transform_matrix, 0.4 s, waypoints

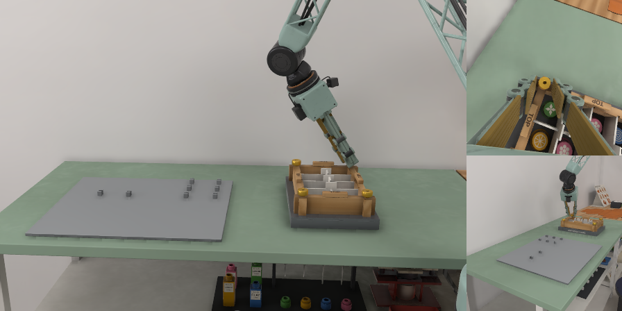R 575 -323 107, -35 -42 -84, -78 63 1, 34. Base. Camera -93 950 530, 62 -73 -29, -76 -65 0
matrix: -0.524 -0.777 -0.347 0.575 -0.653 0.629 -0.422 -0.323 0.547 0.006 -0.837 0.107; gripper: 0.034
base: 0.000 0.000 0.000

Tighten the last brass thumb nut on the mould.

matrix: -0.496 -0.817 -0.293 0.574 -0.719 0.576 -0.389 -0.324 0.487 0.018 -0.873 0.108
